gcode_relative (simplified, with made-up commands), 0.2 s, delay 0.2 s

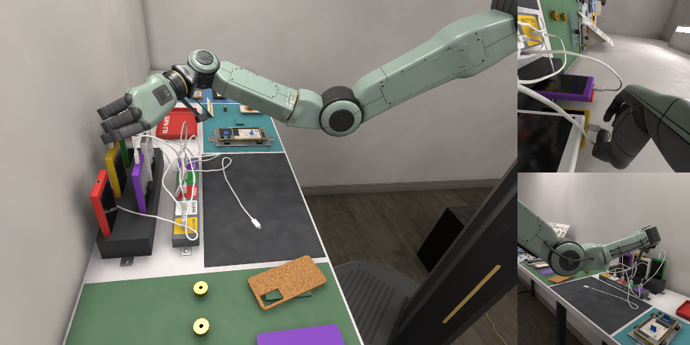R 652 590 191, 53 71 -46, -68 68 27, 9, tips 23 36 129, 23 77 131, 8 52 89, -14 48 80. Base. Camera 107 832 532, 44 -66 -61, -79 -61 9

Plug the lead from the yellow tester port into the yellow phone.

G91 G1 X0.9 Y1.5 Z-0.1 A0.0 B0.0 C0.0 S5.3
M100 (thumb) 0.1 3.2 0.0
M100 (index) 0.8 -4.0 -0.1
